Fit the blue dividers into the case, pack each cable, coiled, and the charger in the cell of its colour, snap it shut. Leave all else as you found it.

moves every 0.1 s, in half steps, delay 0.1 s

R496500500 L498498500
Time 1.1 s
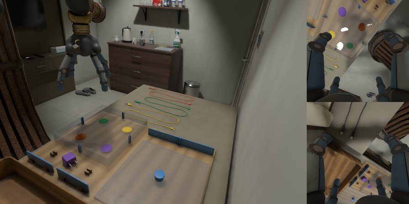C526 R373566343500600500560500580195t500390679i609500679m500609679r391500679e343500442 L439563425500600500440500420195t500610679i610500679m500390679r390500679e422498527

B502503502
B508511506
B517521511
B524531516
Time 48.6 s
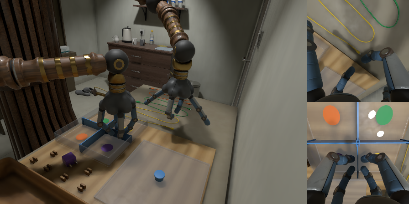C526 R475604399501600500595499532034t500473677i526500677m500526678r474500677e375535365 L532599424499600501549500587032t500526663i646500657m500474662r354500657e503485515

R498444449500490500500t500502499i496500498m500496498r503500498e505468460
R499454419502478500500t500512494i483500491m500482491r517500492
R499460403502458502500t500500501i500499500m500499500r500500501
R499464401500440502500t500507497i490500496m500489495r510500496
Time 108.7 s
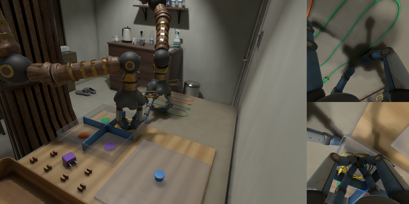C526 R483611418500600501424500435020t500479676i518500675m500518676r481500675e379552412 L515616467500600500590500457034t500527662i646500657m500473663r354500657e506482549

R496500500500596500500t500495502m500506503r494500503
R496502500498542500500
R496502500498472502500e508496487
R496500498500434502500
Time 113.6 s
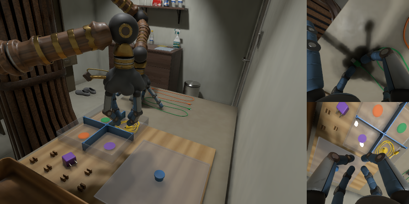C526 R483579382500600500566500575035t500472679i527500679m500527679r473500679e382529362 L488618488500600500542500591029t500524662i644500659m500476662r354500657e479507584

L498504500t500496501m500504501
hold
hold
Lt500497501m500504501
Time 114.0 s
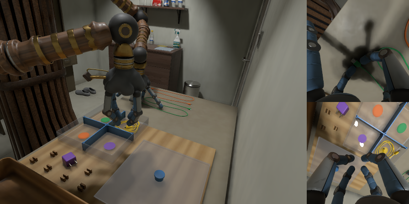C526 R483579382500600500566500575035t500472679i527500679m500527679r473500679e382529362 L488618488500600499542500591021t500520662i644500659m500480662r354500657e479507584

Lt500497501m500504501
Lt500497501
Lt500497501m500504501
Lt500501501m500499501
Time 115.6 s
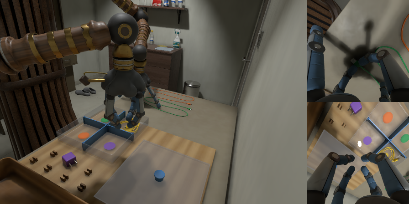C526 R483579377500600500544500590035t500472679i527500679m500527679r473500679e382526358 L488615488500600499542501591012t500516662i630500670m500485661r370500670e480506585

R498494435500418498500 L498438500m500502499r507500504
R496494433500414500500 L495428495502496500500i498499501
R498494433500412500500 L492430483502482500500r504500502
R499492436500412500500e500442452 L487438470500468500500i496500502m500503499
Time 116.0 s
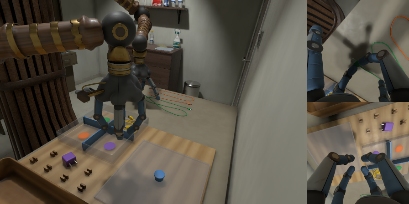C526 R483578361500600500474500597035t500472679i527500679m500527679r473500679e380513344 L487599487500600500536500593012t500516662i629500671m500485661r378500674e482501587

R499494437500418500500e501444458 L477454453500450500500i497500502
R499494441502424500500 L471472436500432500500i497500502
R497494453502438498500 L467484424500420500500t500497498i496500502
R498494466500454498500 L465490419500416500500i499500501
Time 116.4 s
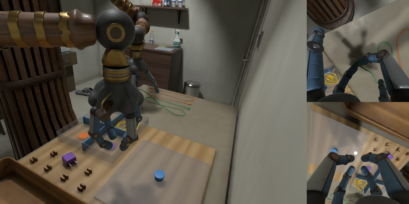C526 R483577348500600501426499567035t500472679i527500679m500527679r473500679e379503336 L482592474500600500489500599012t500516662i625500673m500485662r379500674e478514578

R498496482498476500500 L459492417500418500500i499500500
R498498496500492500500 L454494412500420500500i499500500
L445500405500432498500i500500499e460570395
L433504400500448498500i498500501e467556389
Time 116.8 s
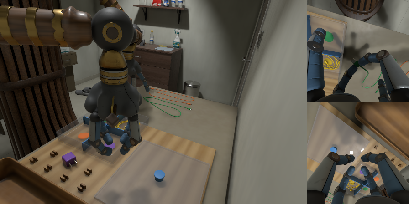C526 R483576346500600501419499559035t500472679i527500679m500527679r473500679e379501335 L472591454499600501435499576011t500516662i623500674m500485662r379500674e468532557

L423508398498470498500e472542394
L417512404498490498500e477528401
L420516412e481518407
L425516419e484512416
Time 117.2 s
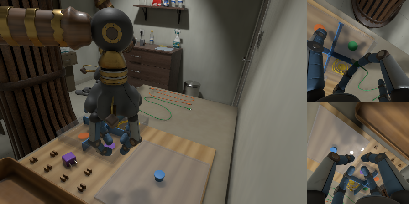C526 R483576346500600501419500559035t500472679i527500679m500527679r473500679e379502335 L455594433500600502425499566011t500516662i622500674m500485662r379500674e462539535

L446524441
L469534468
L489540489
L496538498
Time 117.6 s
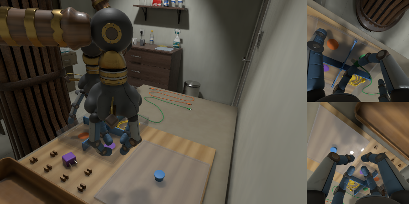C526 R483577346500600501419500559035t500472679i527500679m500527679r473500679e379502335 L447600424500600501425499567011t500516662i622500675m500485662r379500675e459541527

L502524502
L500508502498500500500t500498499
R498498502 Lt500499500m500501500
Lt500501500m500499500
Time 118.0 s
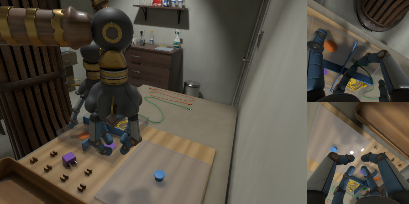C526 R483576346500600501419500559035t500472679i527500679m500527679r473500679e379502335 L447604424500600501425500567012t500516662i622500675m500485662r377500673e458542527

Lt500501500
Lt500502499m500498499
Lt500503500m500497500
Lt500505500i503500498m500494500r499500500
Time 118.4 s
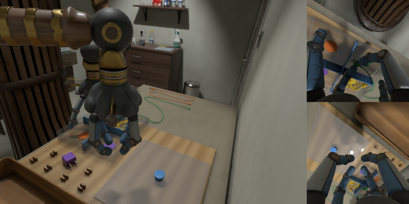C526 R483576346500600501419500559035t500472679i527500679m500527679r473500679e379502335 L447604424500600500425500567016t500518662i622500675m500483662r377500673e457542527

Lt500508501i513500492m500491501r491500495
Li516500490r487499492
Li516500489r484500488
Lt500502500i512500490r487500490
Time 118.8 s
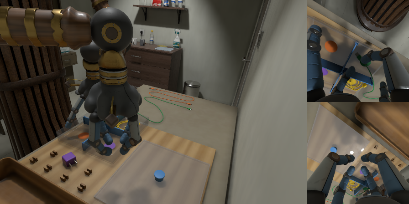C526 R483576346500600501419500559035t500472679i527500679m500527679r473500679e379502335 L447604424500600500426500567032t500526663i636500665m500474663r365500666e457542527

Li509500493r490500492
hold
Li503500498
Lr499500499
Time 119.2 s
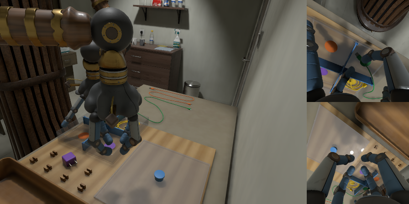C526 R483576346500600501419500559035t500472679i527500679m500527679r473500679e379502335 L447604424500600500426500567033t500527662i646500658m500474663r354500658e457542528

hold
L500496504
L502474504
R497498506 L507450509e518488498
R491502529498492500500 L536454534500494500500e521488525
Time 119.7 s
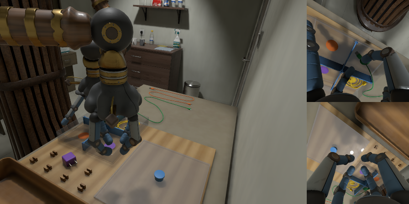C526 R483576346500600501419500559035t500472679i527500679m500527679r473500679e379502335 L447599425500600500426500567033t500527662i646500658m500474663r354500658e459541528

R479508558498482500500 L569474562500490500500e518490556
R470512587500472500500 L585490578500488500500e514492572
R464512604500466500500 L591498583500486500500e511488574
R461516612500464500500 L593502583502486500500
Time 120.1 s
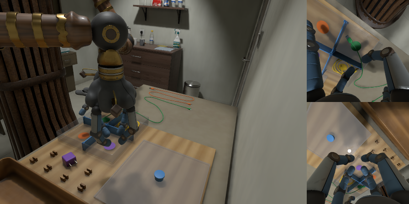C526 R477579363501600500409500542035t500472679i527500679m500527679r473500679e376505337 L465595439500600499420501560033t500527662i646500658m500474663r354500657e462539543

R461518612502462500500 L593502583502486500500
R461518612502462502500 L591502581502488500500
R459516612500464502500 L593500581502488500500e511480560
R458518614500464500500 L593500583500486500500e511478558
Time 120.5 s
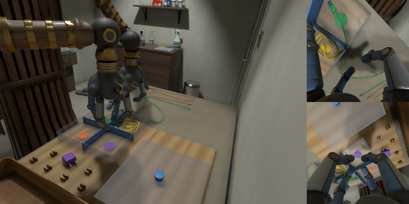C526 R469583387500600500401500515035t500472679i527500679m500527679r473500679e376509339 L486596457500600500415500552033t500527662i646500658m500474663r354500657e463536558

R460520614502466500500 L591500581500486500500e506478551
R461524612502476502500 L574500569500490500500e506482537
R461528608502484502500 L558500553502492498500
R459534608502492500500 L531500530502494498500
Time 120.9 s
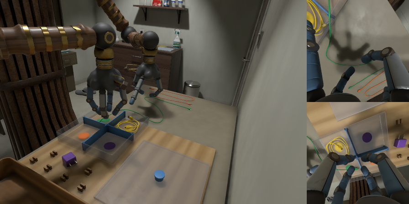C526 R461589412500600500400500495035t500472679i527500679m500527679r473500679e381514345 L503596472500600500410500545033t500527662i646500658m500474663r354500657e463532568

R462536602
R468530585 L498498500
R477522562
R486514535500502500500
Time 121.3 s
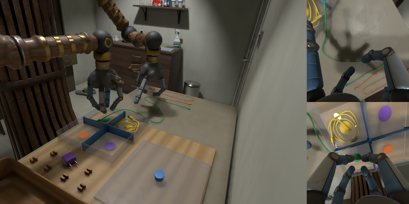C526 R455596431500600500400500494035t500472679i527500679m500527679r473500679e385521353 L504596473500600500410500543033t500527662i646500658m500474663r354500657e464532569

hold
hold
hold
R502520498500508500500 L522510486
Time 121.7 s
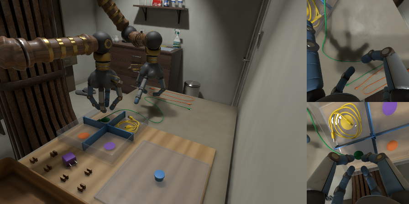C526 R454596432500600500400500495035t500472679i527500679m500527679r473500679e385522354 L504596473500600500410500543033t500527662i646500658m500474663r354500657e464532569

R508540497500516500500 L545522475
R508546497500514500500 L547534473
R502542496 L537540480
R498540500 L517546490e506500483
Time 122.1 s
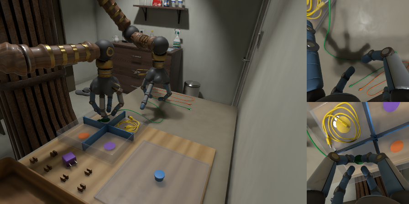C526 R456606432499600500400499504035t500472679i527500679m500527679r473500679e384525357 L514604468499600501410499543033t500527662i646500658m500474663r354500657e468531561

R496534502500508498500 L502548498
R494520501500544498500e464538528 L498548502
R494506499500584498500e444558548 L494546501
R494504499500602500500 L481528506
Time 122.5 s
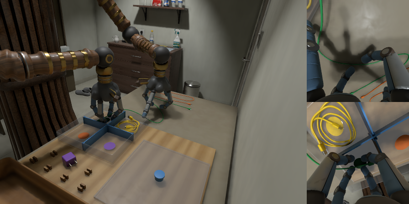C526 R455610432500600501406500535033t500474678i526499678m500526679r474500679e376533363 L514614468500600501410499544033t500527662i646500658m500474663r354500657e467532559

R494504499500606500500e442564570 L468508512
R492504499500606500500r499500500 L462498516
R492504501500606502500i502501501e446556586 L460498517
R492504501498606502500m499502501r499499500e451550593 L462498518
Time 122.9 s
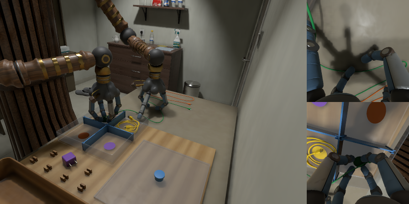C526 R454610431501600501451500587033t500474678i526499678m500526679r473500679e366542374 L508616470500600500410500543033t500527662i646500658m500474663r354500657e462535563

R492504501498606502500t500498501e457544594 L462500518
R492504499498606500500i503501501m500501500e461538592 L462500518
R494504499500606500500e467530591 L462498518
R496504500500606502500 L460498517
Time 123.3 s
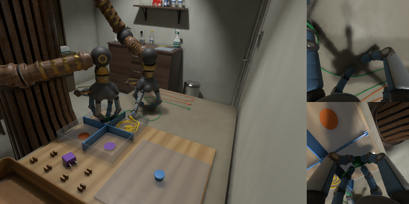C526 R453610432501600500537499593034t500474678i527499678m500527679r473500679e355553398 L499616475500600500410500543033t500527662i646500658m500474663r354500657e455537569

R496504500500606502500t500498501i503502501 L460498515
R496504500498606500500e489512559 L462500516
R496504498498606500500t500497502r498499501 L462500516
R498504498500604500500 L462498516
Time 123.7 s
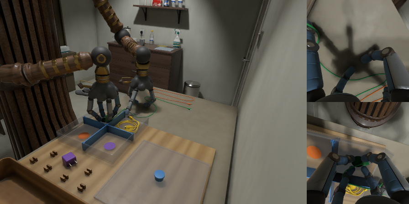C526 R453610432500600499592500539034t500473679i527500678m500527678r473500679e352556411 L490616479500600500410500543033t500527662i646500657m500474663r354500657e450537575

R498504500500602500500i502501502 L464498516i499500500
R498504500500602500500e499504526 L477500509i499500500
R498504498500602500500
R498504498500600500500m499500501
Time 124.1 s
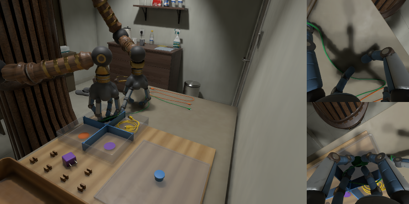C526 R453610432499600500596500474035t500473679i527500679m501527678r472500679e352557415 L486616481500600500410500543033t500527662i645500658m500474663r354500657e448537578

R498504498500598498500i502502501m499501501r499499500e497500512 L498498500
R496504498498598498500m499501501 L498498500
R496504498498598500500
R498504498500594500500t500498500r500499500
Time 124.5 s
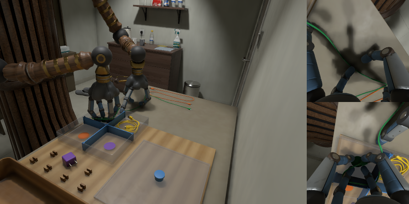C526 R453610432499600500546500411035t500473679i527500679m500527679r472500679e352557418 L486616481500600500410500543033t500527662i646500657m500474663r354500657e448537577

R498504498500592500500
R496504498500590500500
R496504498500592500500
R496504498500594500500m499502500r501500500
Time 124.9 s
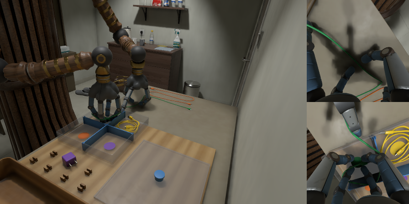C526 R453610432500600500479500402036t500471679i527500679m500526679r472499679e352557418 L486616481500600500410500543033t500527662i646500657m500474663r354500657e448537577

R496504498500594502500
R496504496500590502500t500500501
R496504496500590500500
R495504495500594500500t500500501i504502501r500501500
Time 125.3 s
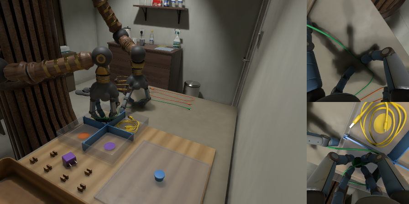C526 R454610432500600501422501438035t500472679i526500679m500527679r473499679e351557418 L486616481500600500410500543033t500527662i645500657m500474663r354500657e448537577

R495504495500576502500
R496504498500512502500t500499500
R496502498500454500500i503500501
R496498500500428500500
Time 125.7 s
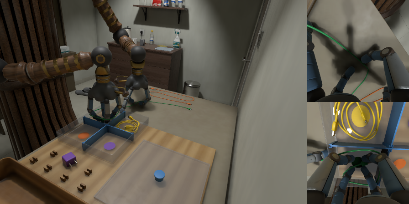C526 R453610432500600501414500450036t500473679i528503679m499528679r473500679e351557418 L486616481500600500410500543033t500527662i645500657m500474663r354500657e448537577

R496490500500430500500i502498501
R496476498500448500500m501500500
R494462499500466500500t500501500i498499500m501499500
R492450503500478500500i498499499
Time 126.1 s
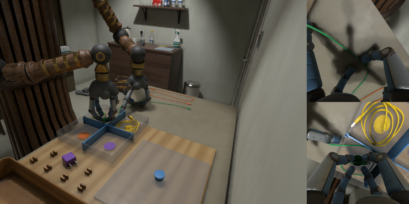C526 R453606432500600501441501419036t500472679i530501680m500528679r473500679e352557417 L486616481500600500410500543033t500527662i645500657m500474663r354500657e448537577

R487450505500482502500
R485460504500482502500
R485472504500484500500
R490486501
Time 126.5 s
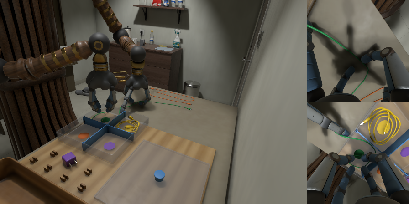C526 R451597433500600500452500412035t500473679i528500679m500527679r473500679e352557417 L486616481500600500410500543033t500527662i645500657m500474663r354500657e448537578

hold
hold
hold
hold
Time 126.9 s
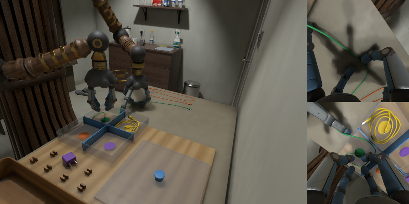C526 R450596433499600501453500412035t500473679i528500679m500527679r473500679e352557417 L486616481500600500410500543033t500527662i645500657m500474663r354500657e448537577

hold
hold
hold
hold
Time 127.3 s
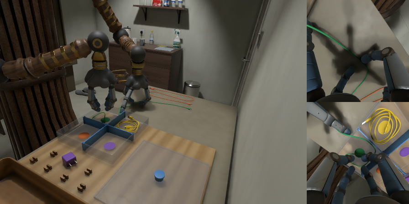C526 R450596433499600500453500412035t500473679i528500679m500527679r473500679e352557417 L486616481500600500410500543033t500527662i645500657m500474663r354500657e448537577

hold
hold
R498500500500458500500t500498500i501500500m500502500r498500500
R500502500500416500500
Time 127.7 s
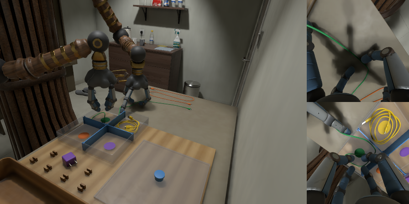C526 R450596433499600500464500407035t500473679i528500679m500527679r473500679e353557417 L486616481500600500410500543033t500527662i645500657m500474663r354500657e448537577

R500502498500404500500
R498502498500404500500
R498502500500402498500e505498478
R498502500500400498500
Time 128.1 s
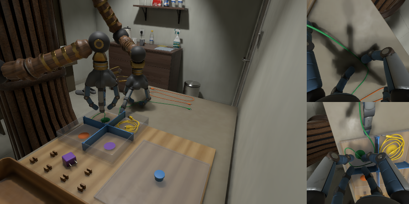C526 R451597433499600500537500407038t500471679i528500679m500529679r471500679e354556412 L486616481500600500410500543033t500527662i645500657m500474663r354500657e448537577

R498502498500396500500
R500502498500394500500
R500502498502394500500
R498502498502394500500
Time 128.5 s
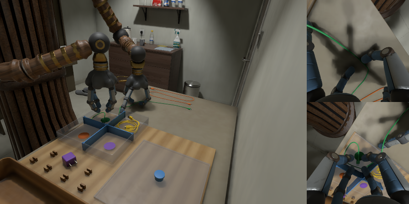C526 R451598433500600499592500461039t500471679i528500679m500529679r471500679e357553398 L486616481500600500410500543033t500527662i645500657m500474663r354500657e448537577

R498502498502394500500e533466407
R500502500502394500500
R500502500502394500500
R498502498502394500500
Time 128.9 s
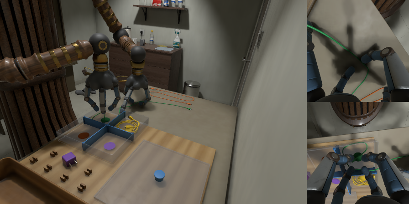C526 R452598433500600499591500541039t500471679i529500679m500529679r471500679e365544378 L486616481500600500410500543033t500527662i645500657m500474663r354500657e448537578

R498502498502394500500
R500504500502394500500
R500504500502392500500
R498502498502392500500
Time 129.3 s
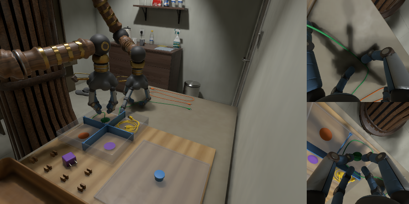C526 R452599433500600499533501594039t500471679i529500679m500529679r471500679e378530361 L486616481500600500410500543033t500527662i645500657m500474663r354500657e448537578

R498502498502394500500
R498502498502394500500
R500502498502394500500
R500502500502394500500
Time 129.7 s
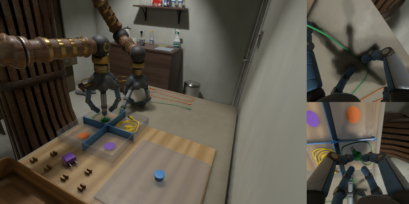C526 R453600432501600500454500589039t500471679i529500679m500529679r471500679e391514350 L486616481500600500410500543033t500527662i645500657m500474663r354500657e448537578

R498502500500394500500
R500500498500394500500
R500500498502394500500e555430490
R500502498502394500500
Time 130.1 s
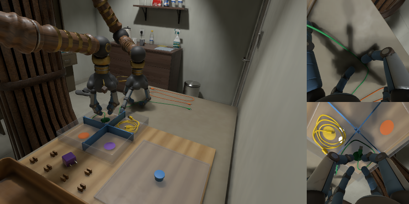C526 R453601432500600500404500527039t500471679i529500679m500529679r471500679e405498346 L486616481500600500410500543033t500527662i645500657m500474663r354500657e448537578

R498502500502394500500
R498500500500392500500
R498504500500392500500
R498512500500394500500
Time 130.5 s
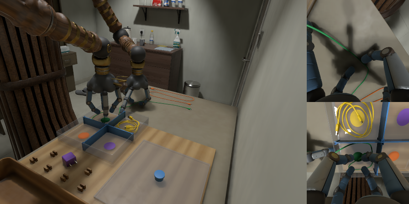C526 R453602432500600500415500448039t500471679i529500679m500529679r471500679e417482348 L486616481500600500410500543033t500527662i645500657m500474663r354500657e448537578

R498522500502418500500
R498530500502462500500
R496532498500492500500
R498530498500500500500
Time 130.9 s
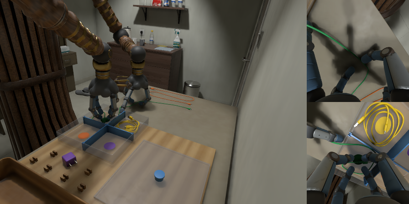C526 R453608432500600500439500420039t500471679i529500679m500529679r471500679e422479352 L486616481500600500410500543033t500527662i645500657m500474663r354500657e448537578

R498520500
R496510500
R496504500500526500500
R496504500500568500500
